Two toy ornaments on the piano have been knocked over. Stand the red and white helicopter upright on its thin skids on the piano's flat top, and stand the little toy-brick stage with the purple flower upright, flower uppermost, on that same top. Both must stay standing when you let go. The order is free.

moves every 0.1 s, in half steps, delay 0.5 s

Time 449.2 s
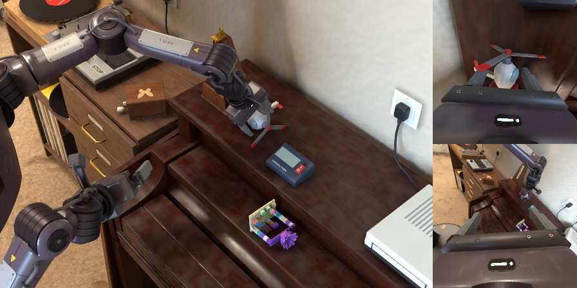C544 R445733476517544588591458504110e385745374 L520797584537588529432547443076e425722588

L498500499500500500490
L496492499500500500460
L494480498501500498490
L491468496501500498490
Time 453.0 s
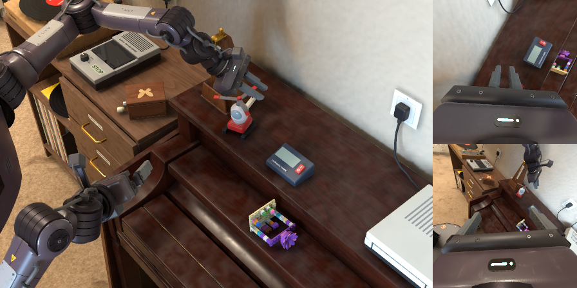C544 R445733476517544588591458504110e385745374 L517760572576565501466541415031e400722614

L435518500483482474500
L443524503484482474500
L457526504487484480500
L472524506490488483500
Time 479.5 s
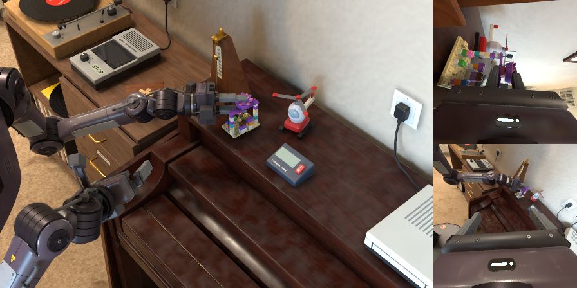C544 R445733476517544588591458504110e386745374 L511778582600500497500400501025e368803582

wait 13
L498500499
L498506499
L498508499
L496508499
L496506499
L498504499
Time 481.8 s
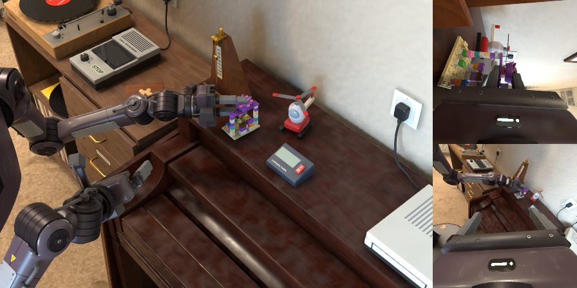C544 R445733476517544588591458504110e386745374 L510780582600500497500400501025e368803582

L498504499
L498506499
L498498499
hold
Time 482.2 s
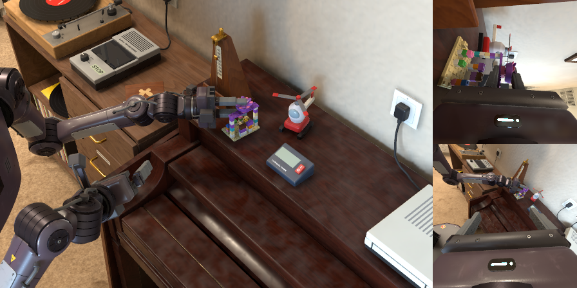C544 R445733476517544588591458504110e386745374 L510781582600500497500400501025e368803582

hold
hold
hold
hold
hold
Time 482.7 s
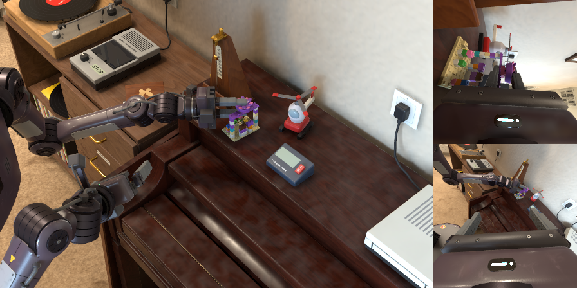C544 R445733476517544588591458504110e386745374 L511781582600500497500400500025e368803582

hold
hold
hold
hold
hold
L497498501500500500532
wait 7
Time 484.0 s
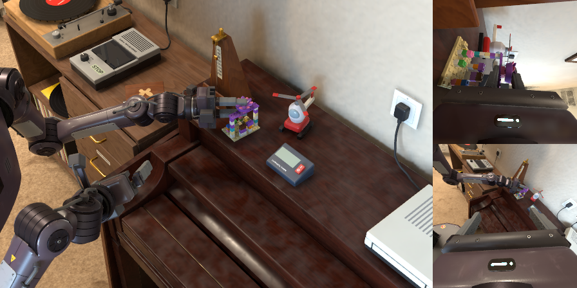C544 R445733476517544588591458504110e386745374 L511781582600500497500400500026e368803582

L494498500
L483498500
L470498499
L459498501
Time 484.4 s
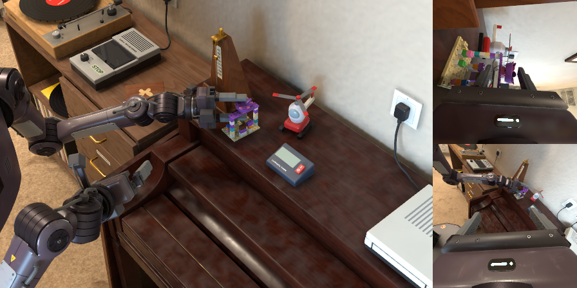C544 R445733476517544588591458504110e386745374 L510781582600500497500400500057e368803582

L451496500
L442496498
L431494496500500500540
L422492490500500500540
L417490486500500500540
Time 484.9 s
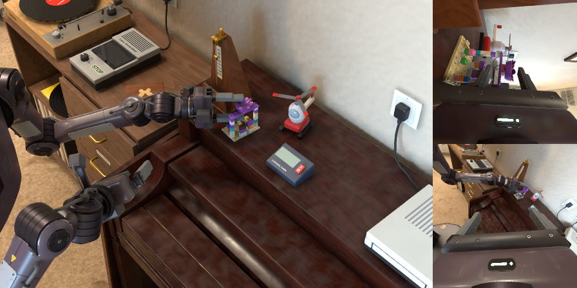C544 R445733476517544588591458504110e386745374 L506781582600500497500400500057e362804582

L419486481501500498540
L427482477501500498540e434488476
L441480476500500500530e447488477
L451478478e459488484
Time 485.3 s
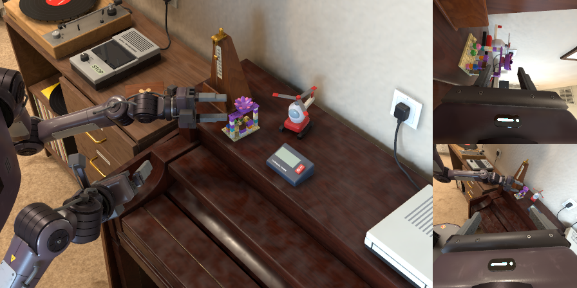C544 R445733476517544588591458504110e386745374 L493780581600500497500400500057e348803581

L461480480
L474486485
L488492493
hold
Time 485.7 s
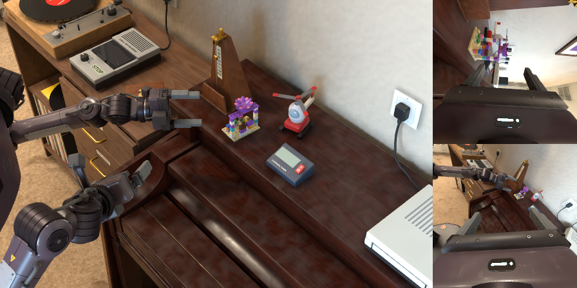C544 R445733476517544588591458504110e386745374 L476777577600500497500400500098e332800577

hold
hold
hold
L497500501
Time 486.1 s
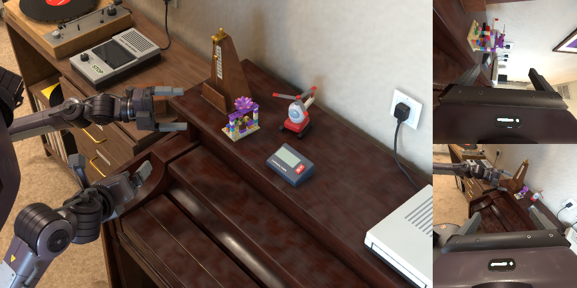C544 R445733476517544588591458504110e386745374 L469774573600500497500400500110e327798575

L497502501
hold
hold
hold
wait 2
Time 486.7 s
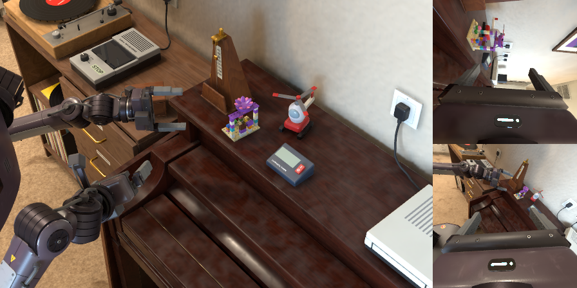C544 R445733476517544588591458504110e386745374 L469774573600500497500400500110e327798575

hold
hold
hold
hold
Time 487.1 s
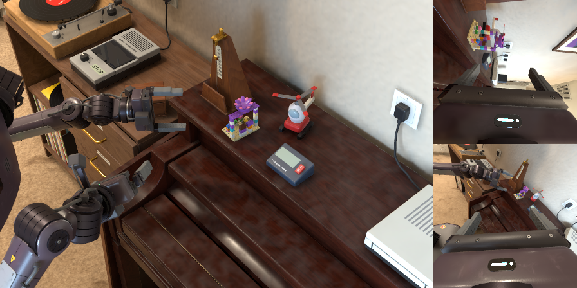C544 R445733476517544588591458504110e386745374 L469774573600500497500400500110e327798575

hold
hold
hold
hold
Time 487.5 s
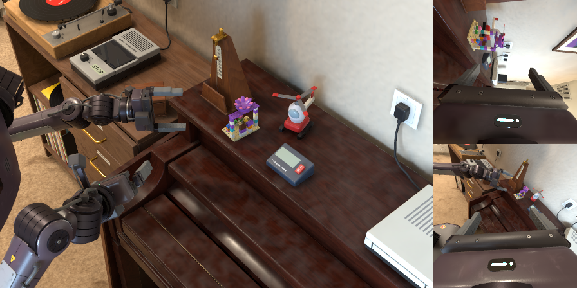C544 R445733476517544588591458504110e386745374 L469774573600500497500400500110e327798575

done
